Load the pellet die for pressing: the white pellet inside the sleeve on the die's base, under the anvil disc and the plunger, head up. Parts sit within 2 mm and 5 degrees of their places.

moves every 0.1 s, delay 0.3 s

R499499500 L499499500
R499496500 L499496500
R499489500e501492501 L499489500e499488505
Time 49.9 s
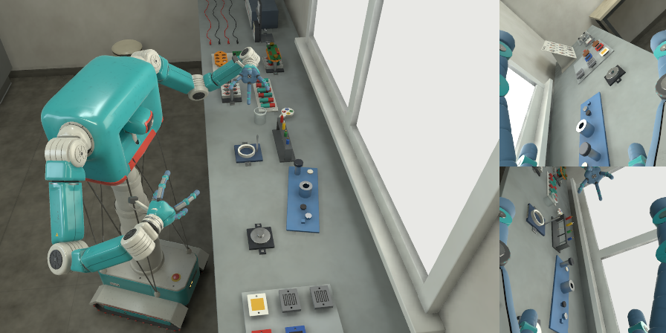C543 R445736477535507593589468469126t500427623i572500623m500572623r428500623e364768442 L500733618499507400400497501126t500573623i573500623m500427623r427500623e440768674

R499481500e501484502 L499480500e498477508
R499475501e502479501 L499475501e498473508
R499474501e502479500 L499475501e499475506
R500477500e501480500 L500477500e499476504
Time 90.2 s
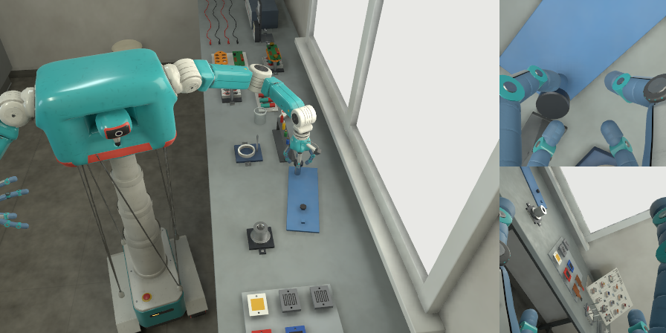C543 R341720452597507523524468409126t500427623i572500623m500572623r428500623e268753498 L548779563500600500491500400051t500532623i533500623m500468623r468500623e508724622

L501506504
hold
hold
hold
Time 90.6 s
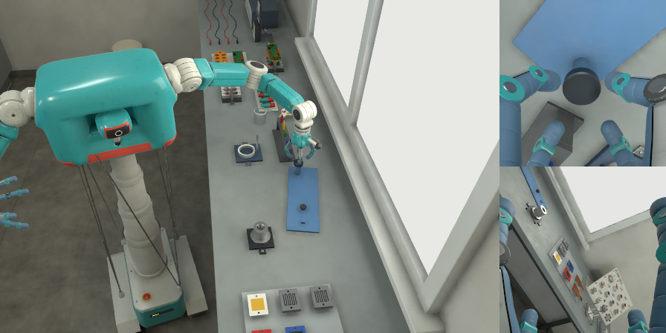C543 R341720452597507523524468409126t500427623i572500623m500572623r428500623e268753498 L550782571500600500492500400051t500532623i533500623m500468623r468500623e504724628

hold
hold
L500499499
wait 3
L500508500
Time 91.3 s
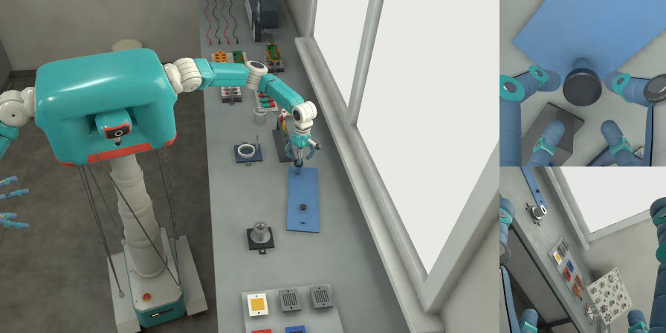C543 R341720452597507523524468409126t500427623i572500623m500572623r428500623e268753498 L550782571500600500492500400051t500532623i533500623m500468623r468500623e504724628

L500517500
L500519500
L500515500
L500508500
hold
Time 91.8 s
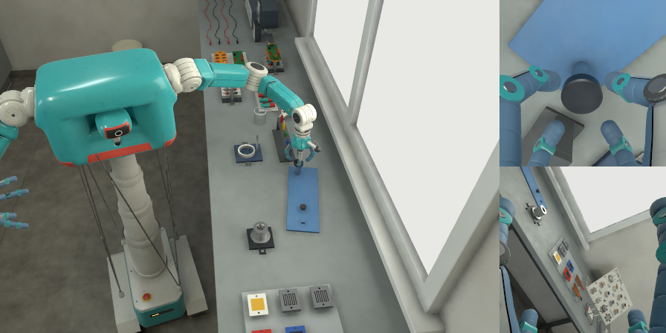C543 R341720452597507523524468409126t500427623i572500623m500572623r428500623e268753498 L550786571500600500492500400051t500532623i533500623m500468623r468500623e504726627

hold
hold
Lt500495500i495500500m500505500r505500500
hold
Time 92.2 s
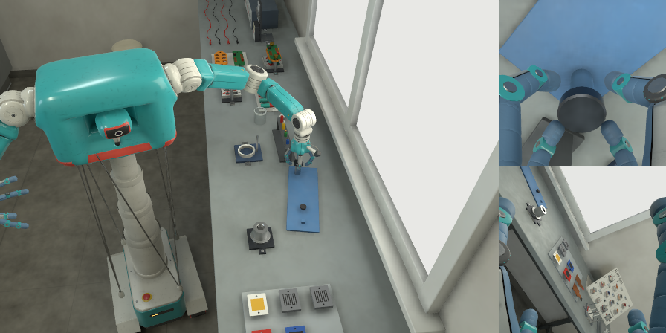C543 R341720452597507523524468409126t500427623i572500623m500572623r428500623e268753498 L550790571500600500492500400051t500532623i533500623m500468623r468500623e504728626

Lt500495500i495500500m500505500r505500500
Lt500495500i495500500m500505500r505500500
Lt500495500i495500500m500505500r505500500
Lt500495500i495500500m500505500r505500500
Lt500495500i495500500m500501500r505500500
Lt500499500i499500500m500502500r501500500
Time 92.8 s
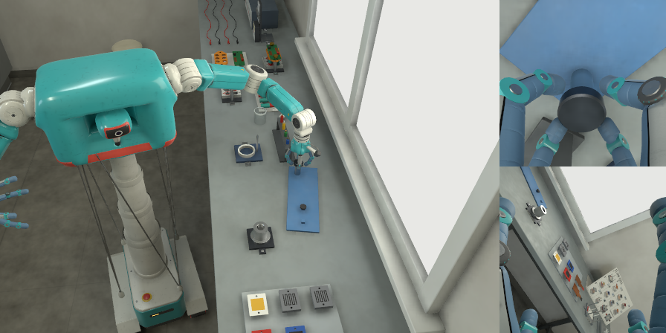C543 R341720452597507523524468409126t500427623i572500623m500572623r428500623e268753498 L550790571500600500492500400041t500527623i527500623m500473623r473500623e504728626

Lt500494498i492500497m500510497r509500497
Lt500489495i485500493m500518493r516500493
Lt500486493i480500490m500522490r521500490
hold
Lm500521490
hold
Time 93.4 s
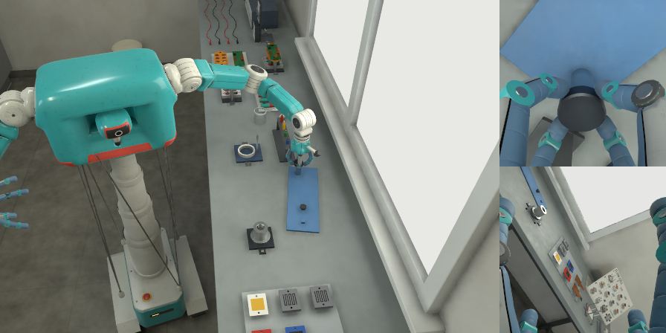C543 R341720452597507523524468409126t500427623i572500623m500572623r428500623e268753498 L550790571500600500492500400034t500523624i524500623m500475624r476500624e504728626

hold
L500491500
L500482500
L499470495
L497461487e508488496
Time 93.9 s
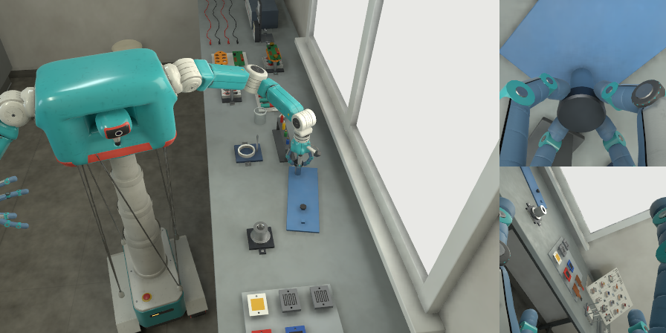C543 R341720452597507523524468409126t500427623i572500623m500572623r428500623e268753498 L550790571500600500492500400033t500522623i523500622m500476623r477500623e504728626

L495462473500501500500
L492470460500503500500
L489480453500505500500
L486488450500506500500
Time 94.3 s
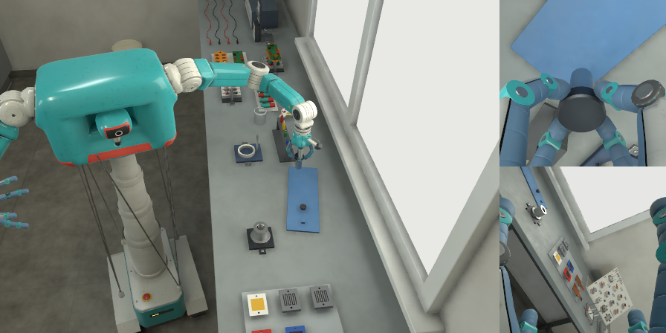C543 R341720452597507523524468409126t500427623i572500623m500572623r428500623e268753498 L550777567500600500492500400033t500522623i523500622m500476623r477500623e506723626

L483493450500507500500e514505463
L482496450500508500500e511510461
L480497450499508500500
L478497451499507500500
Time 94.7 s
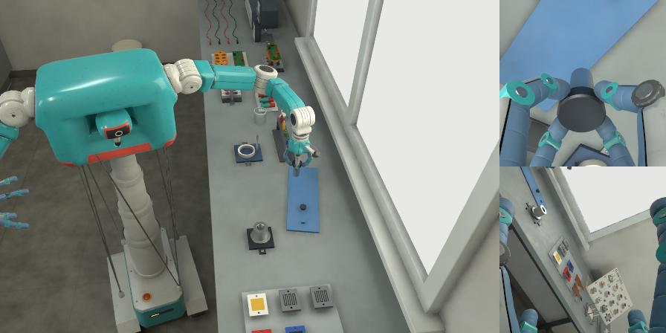C543 R341720452597507523524468409126t500427623i572500623m500572623r428500623e268753498 L544771546500600500484500401033t500522623i523500622m500476623r477500623e513720614

L475497452500507500500
L473497453500508500500i482499492r519499491
L472497454499507500500e502503459
L471497455499507500500
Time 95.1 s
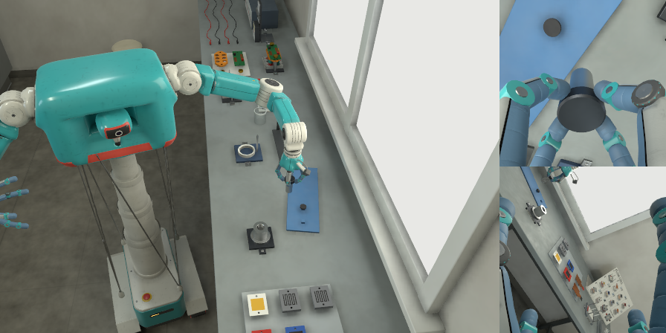C543 R341720452597507523524468408126t500427623i572500623m500572623r428500623e268753499 L536770525500600500473501404033t500522623i523500622m500476623r477500623e518724597

L469497457499507500500e498501459
L468498459499506500500e496500461
L472499466e494502465
L476501473500501500500i482499492r519499490
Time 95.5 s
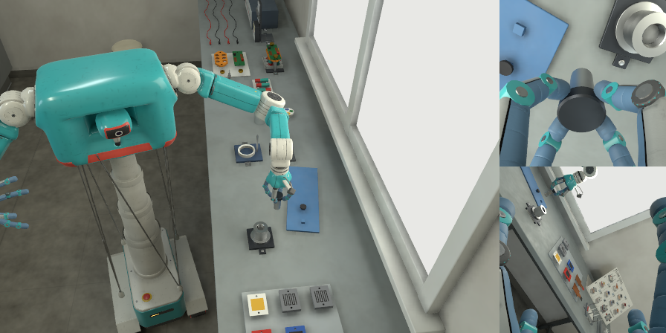C543 R341720452597507523524468408126t500427623i572500623m500572623r428500623e268753498 L523771504500600500462500407033t500522623i523500622m500476623r477500623e518727578

L484505483i482499492r519499490
L491507492i482499492r519499491
L496504498i482499492r519499491
Li482499492r519499491
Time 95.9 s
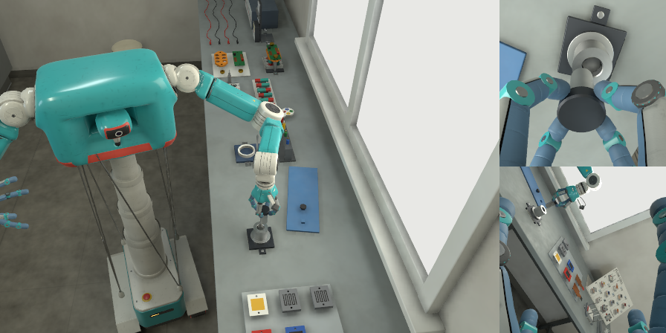C543 R341720452597507523524468408126t500427623i572500623m500572623r428500623e268753498 L513771491500600500459500409033t500522623i523500622m500476623r477500623e516728562

Li482499492r519499491
Li482499492r519499491
Li482498492r519498491
Li482498492r519498491
Li482498492m500522489r519498491
